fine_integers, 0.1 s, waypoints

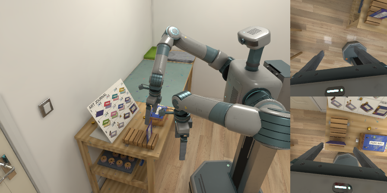R 599 -11 213, 15 -1 -99, -38 -92 -5, 128. L 473 313 289, 0 0 -100, 0 -100 0, 128. Base. Camera 612 986 1013, 1 -84 -55, -100 1 -4
59934,-1133,21328,-30481,6164,-2268,12800,47275,31256,28855,31399,8,-37,12800,0,0,0

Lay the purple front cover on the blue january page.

60551,461,20328,-31075,5388,-3093,12800,47283,31173,28864,31395,7,-21,12800,8,-40,5
